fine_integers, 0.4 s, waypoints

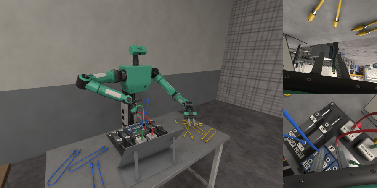R 456 -191 167, 32 47 -82, 85 -52 4, 28. L 744 155 119, 64 -47 -61, 63 78 5, 28. Base. Camera 1347 -788 706, -79 53 -29, 56 83 1
45635,-19104,16720,-24128,-13717,-7803,2835,74390,15509,11870,7729,21043,-3096,2766,0,0,0

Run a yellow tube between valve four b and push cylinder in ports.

46019,-19117,16684,-24119,-13761,-7941,2835,75700,15576,7973,6867,21577,-3359,2766,-7,20,4
